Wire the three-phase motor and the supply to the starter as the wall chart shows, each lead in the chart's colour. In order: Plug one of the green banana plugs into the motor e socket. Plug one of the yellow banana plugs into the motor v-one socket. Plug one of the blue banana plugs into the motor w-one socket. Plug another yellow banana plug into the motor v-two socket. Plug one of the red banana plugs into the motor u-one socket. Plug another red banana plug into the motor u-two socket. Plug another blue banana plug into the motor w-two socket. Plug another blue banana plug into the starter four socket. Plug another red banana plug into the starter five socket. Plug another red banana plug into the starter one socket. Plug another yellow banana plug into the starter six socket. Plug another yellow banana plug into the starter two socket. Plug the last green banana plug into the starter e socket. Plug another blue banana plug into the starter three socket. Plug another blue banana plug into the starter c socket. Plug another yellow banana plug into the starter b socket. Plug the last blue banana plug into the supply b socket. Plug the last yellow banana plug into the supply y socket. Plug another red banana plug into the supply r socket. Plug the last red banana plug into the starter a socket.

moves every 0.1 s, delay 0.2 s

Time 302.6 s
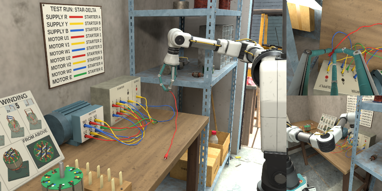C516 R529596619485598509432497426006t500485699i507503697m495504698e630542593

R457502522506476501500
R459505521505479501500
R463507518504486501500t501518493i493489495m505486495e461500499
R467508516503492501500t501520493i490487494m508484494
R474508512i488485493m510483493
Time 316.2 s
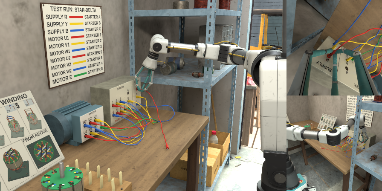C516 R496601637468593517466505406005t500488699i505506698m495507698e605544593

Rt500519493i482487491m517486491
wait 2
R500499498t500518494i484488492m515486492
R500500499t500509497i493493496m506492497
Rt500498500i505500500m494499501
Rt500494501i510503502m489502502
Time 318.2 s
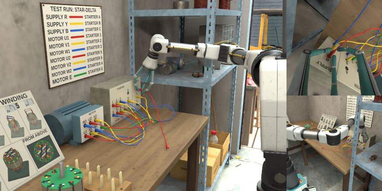C516 R496600637468593517466505406023t500482700i516509700m484509700e605544593

Rt500505500i495498500m504498500
hold
Rt500505500i495497500m504497500
Rt500505500i495497500m504497500
Rt500500499i500499500m504498500
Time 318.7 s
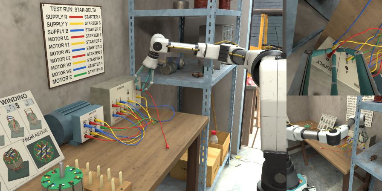C516 R496600637468593517466505406015t500486700i512508700m488507700e605544593

Rt500500499m501500500
Rt500512496i486491494m513493495
Rt500523492i473484487m525486488
Rt500529488i466479481m532481482
Ri471480483
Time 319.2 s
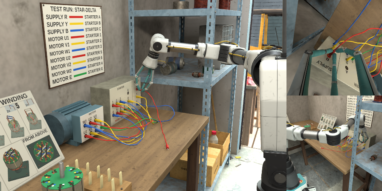C516 R496600637468593517466505406006t500488699i506506698m494506699e605544593

hold
hold
Rt500516494i481486490m519486490
Rt500504499i495497498m505497498
R501499498t500499500i501500500m499500500
Rt500498500i501501500m499501500
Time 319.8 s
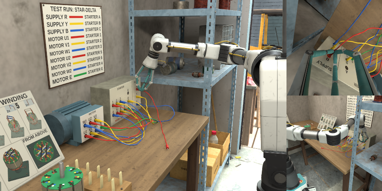C516 R496600636468593517467505406003t500492697i504506698m496507698e605544593

Rt500498500i502500500m498501500
Rt500498500i502501500m498501500
Rt500495500i507502500m494503500
Rt500493501i509502501m493502500
Rt500494501i507501501m494500500
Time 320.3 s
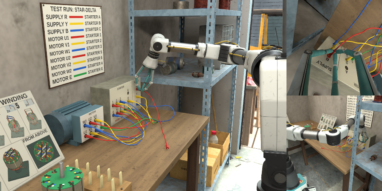C516 R496600636468593517466505406010t500488698i506508698m493508699e606544593

Rt500498501m497499501
Rt500501501m498499501
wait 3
R500498498
hold
R500498499500499500500
R500499499t500503500i499498501m503498500
Rt500505500i497497501m505497500
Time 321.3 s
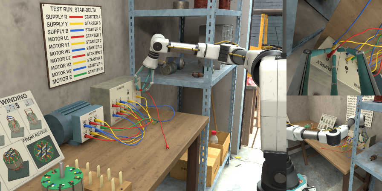C516 R496600636468593517466505406022t500483699i514509699m485509700e605544593

Rt500505500i496497500
Rt500505500i495497500m505497500
Rt500500499i499499500m505497500
Rt500507498i492495497m508495497
Rt500518493i479487490m521488490
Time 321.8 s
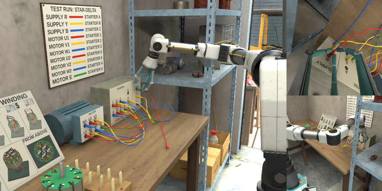C516 R496600636468593516467505406014t500487700i512508701m489506700e605544593

Rt500527490i470482485m530483484
Rt500521492i481486490m520486489
Ri481486490m520486489
Rt500520492m520485489
Rt500521492i480485490m521485489
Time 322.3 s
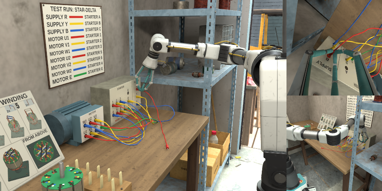C516 R496600636468593516467505406004t500489699i504506698m496506698e605544593

Ri480485489m522484488
Rt500522492i479485489
Rt500517494i484488492m517487491
R500498498t500506498i494496497m506496497
Rt500499500i501500500m499500500
Rt500499500i501500500m499501500
Rt500499500i501500500m498501500
Rt500498500i502501500m498501500
Rt500496500i506502500m494503500
Rt500495500i508502501m493502501
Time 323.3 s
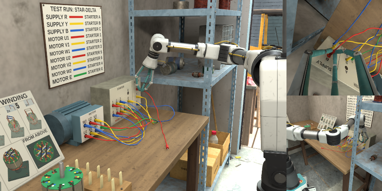C516 R496600636468593516467505406009t500486699i506507698m494507699e605544593

Rt500497500m494501501
Rt500500501i504500501
Rt500501500m498500500
hold
hold
hold
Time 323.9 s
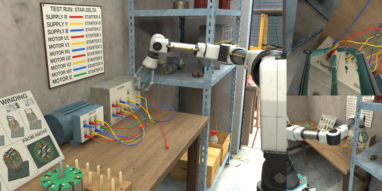C516 R496600636468593516467505406022t500482699i515509699m485509699e605544593

hold
R501499499
hold
R502500499500501500500t500502500i498499500m502498500
Rt500505500i497498500m504497500
Ri497498500
Rt500505500i496498500m504498500
Rt500499500i496497500m501500500
Rt500502499i498499499m502499499
Rt500512495i487492494m514491494
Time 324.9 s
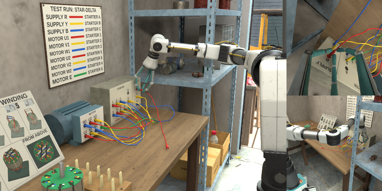C516 R496600636468593516466505406015t500487700i512508700m488507700e605544593

Rt500523492i475485488m526484488
Rt500528488i468480483m532480483
Ri474481485m528481484
hold
hold
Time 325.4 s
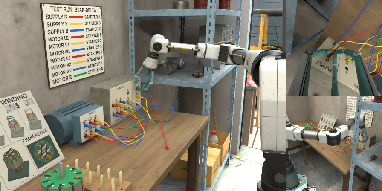C516 R496600637468593516466505406005t500488699i504506697m495506697e605544593

R499497499t500533485i467477479m535477478
R497497499t500535483i465476477m537475476
R495496500
R493497500
R492497500
R491497500
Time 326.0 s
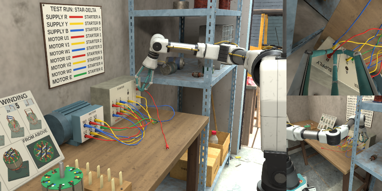C516 R496600637469594516466505406004t500489698i503506697m496506697e605544593

R491497501
R490497501
hold
R493498499
hold
